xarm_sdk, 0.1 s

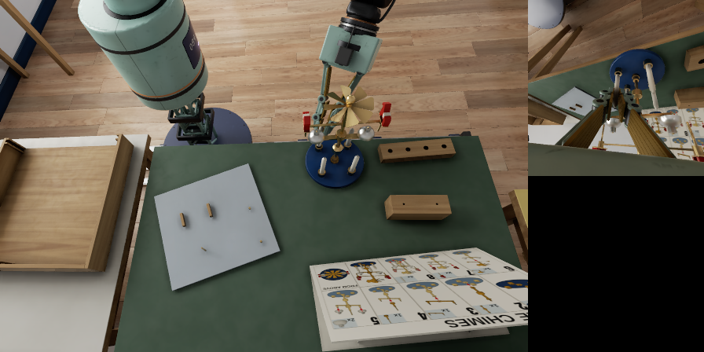R 547 -346 914, -29 -57 -77, 89 -46 0, 11. Camera 466 -801 1602, -10 41 -91, 99 3 -10
arm.set_servo_cartesian([546.6, -345.7, 914.3, 180.0, 39.9, 62.9])
arm.set_gripper_position(53)

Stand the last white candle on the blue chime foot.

arm.set_servo_cartesian([546.7, -345.7, 906.3, 179.6, 39.5, 62.7])
arm.set_gripper_position(40)
